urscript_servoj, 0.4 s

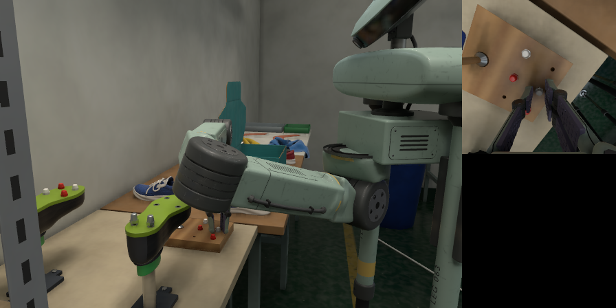R joints -32 106 76 132 69 90 -20, 494 -204 43, 0 0 -100, -99 -15 0, 21. Torso joints 576. Camera 568 680 420, -12 -97 -21, -99 12 0
servoj([-0.5646, 1.8423, 1.3245, 2.3123, 1.2101, 1.5626, -0.3551])
rq_move(210)
set_torso([0.576])

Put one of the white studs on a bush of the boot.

servoj([-0.5644, 1.8414, 1.3268, 2.3135, 1.2128, 1.5608, -0.3556])
rq_move(238)
